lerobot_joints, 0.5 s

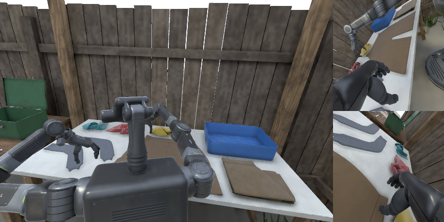R joints 104 8 -71 27 99 -73 -44, 732 -79 76, 0 0 -100, 50 87 0, 66, tips 15 7 125, 21 87 126, 4 87 125, -12 88 122, -28 90 109. L joints 77 75 -37 124 113 -82 -18, 385 248 126, -1 0 -100, -37 93 0, 66, tips 15 -6 125, 21 -87 126, 4 -87 125, -12 -88 122, -27 -90 109. Torso joints 145. Base. Camera -328 8 641, 91 -21 -35, -21 -98 4
{"right_j1.pos": 104.4, "right_j2.pos": 8.3, "right_j3.pos": -71.1, "right_j4.pos": 27.3, "right_j5.pos": 98.8, "right_j6.pos": -72.5, "right_j7.pos": -43.9, "right_grip.pos": 68, "right_thumb_x.pos": 15.1, "right_thumb_y.pos": 6.6, "right_thumb_z.pos": 124.6, "right_index_x.pos": 20.9, "right_index_y.pos": 87.0, "right_index_z.pos": 125.6, "right_middle_x.pos": 4.1, "right_middle_y.pos": 87.5, "right_middle_z.pos": 125.3, "right_ring_x.pos": -12.4, "right_ring_y.pos": 88.2, "right_ring_z.pos": 121.7, "right_little_x.pos": -27.9, "right_little_y.pos": 89.7, "right_little_z.pos": 108.5, "left_j1.pos": 76.9, "left_j2.pos": 75.3, "left_j3.pos": -36.6, "left_j4.pos": 124.2, "left_j5.pos": 113.1, "left_j6.pos": -81.8, "left_j7.pos": -17.9, "left_grip.pos": 69, "left_thumb_x.pos": 15.3, "left_thumb_y.pos": -6.0, "left_thumb_z.pos": 124.7, "left_index_x.pos": 21.0, "left_index_y.pos": -87.5, "left_index_z.pos": 125.8, "left_middle_x.pos": 4.1, "left_middle_y.pos": -87.4, "left_middle_z.pos": 125.3, "left_ring_x.pos": -12.4, "left_ring_y.pos": -88.2, "left_ring_z.pos": 121.6, "left_little_x.pos": -27.2, "left_little_y.pos": -89.8, "left_little_z.pos": 109.0, "t1.pos": 145.1, "forward.pos": 0.0, "left.pos": 0.0, "turn_left.pos": 0.0}

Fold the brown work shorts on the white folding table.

{"right_j1.pos": 102.9, "right_j2.pos": 8.5, "right_j3.pos": -71.0, "right_j4.pos": 27.8, "right_j5.pos": 98.3, "right_j6.pos": -71.3, "right_j7.pos": -44.3, "right_grip.pos": 69, "right_thumb_x.pos": 15.3, "right_thumb_y.pos": 6.3, "right_thumb_z.pos": 124.6, "right_index_x.pos": 20.9, "right_index_y.pos": 87.1, "right_index_z.pos": 125.5, "right_middle_x.pos": 4.1, "right_middle_y.pos": 87.0, "right_middle_z.pos": 125.3, "right_ring_x.pos": -12.4, "right_ring_y.pos": 88.0, "right_ring_z.pos": 121.7, "right_little_x.pos": -27.5, "right_little_y.pos": 90.3, "right_little_z.pos": 108.8, "left_j1.pos": 74.3, "left_j2.pos": 62.9, "left_j3.pos": -41.1, "left_j4.pos": 121.6, "left_j5.pos": 110.6, "left_j6.pos": -84.5, "left_j7.pos": -30.4, "left_grip.pos": 69, "left_thumb_x.pos": 15.5, "left_thumb_y.pos": -5.6, "left_thumb_z.pos": 124.7, "left_index_x.pos": 20.9, "left_index_y.pos": -87.5, "left_index_z.pos": 125.8, "left_middle_x.pos": 4.1, "left_middle_y.pos": -87.4, "left_middle_z.pos": 125.3, "left_ring_x.pos": -12.4, "left_ring_y.pos": -88.3, "left_ring_z.pos": 121.6, "left_little_x.pos": -27.1, "left_little_y.pos": -89.8, "left_little_z.pos": 109.1, "t1.pos": 145.0, "forward.pos": 0.0, "left.pos": 0.0, "turn_left.pos": 0.0}
